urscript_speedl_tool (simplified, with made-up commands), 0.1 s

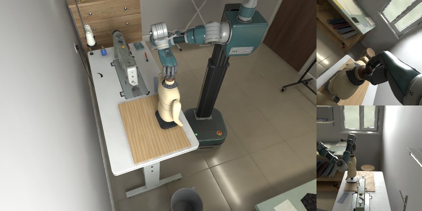R 64 697 773, -3 99 -10, 48 -7 -87, 17, tips 15 30 125, 22 64 127, 4 61 125, -13 55 122, -28 56 109. Base. Camera 1102, 1 78 63, 100 -1 0

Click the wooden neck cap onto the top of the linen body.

speedl(in_tool([0.000, 0.000, 0.000, -0.01, 0.01, -0.09]), a=5)
rq_move(207)
set_thumb([0.000, -0.032, 0.006])
set_index([-0.001, 0.025, 0.005])
set_middle([0.000, 0.010, 0.000])
set_ring([0.000, 0.016, 0.000])
set_little([-0.001, 0.015, 0.000])
set_base([0.000, 0.000, 0.00])
